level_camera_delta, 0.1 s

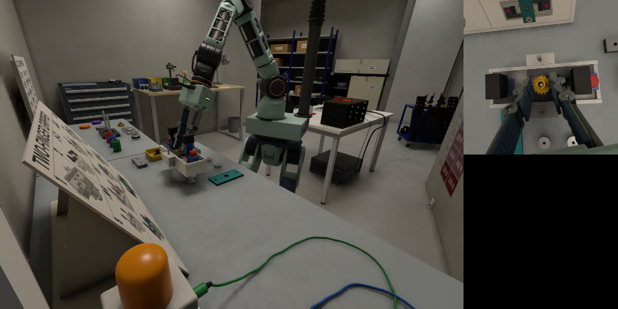R -152 232 640, -30 90 -33, -75 0 66, 28. Base. Camera 349, 0 38 92, 100 -1 0

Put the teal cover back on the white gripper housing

R500497500 B500500500
